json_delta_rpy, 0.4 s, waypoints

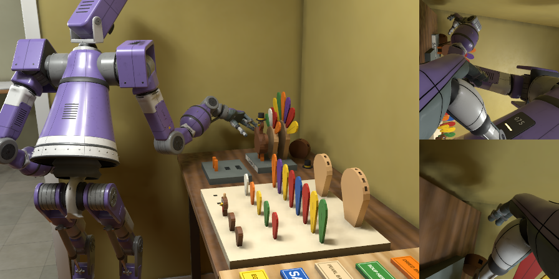R 396 -594 104, -34 -74 -58, 90 -43 1, 96, tips 15 -11 123, 24 104 125, 6 106 125, -10 40 66. L 104 34 179, -57 -44 70, -57 82 4, 96, tips 15 12 123, 21 -106 124, 4 -106 125, -13 -107 122. Base. Camera -1471 -565 583, 96 8 -27, 8 -100 -3

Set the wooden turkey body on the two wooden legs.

{"right": {"position": {"x": 5.1, "y": -66.7, "z": -15.7}, "rotation": {"roll": -8.1, "pitch": 3.6, "yaw": -3.6}, "grip": 0.69, "thumb": {"thumb_x": 0.0, "thumb_y": 18.3, "thumb_z": 1.2}, "index": {"index_x": 0.0, "index_y": -16.6, "index_z": 0.7}, "middle": {"middle_x": 0.0, "middle_y": -19.7, "middle_z": 0.0}, "ring": {"ring_x": 0.0, "ring_y": 0.0, "ring_z": -0.6}}, "left": {"position": {"x": 0.1, "y": -0.3, "z": 0.0}}}
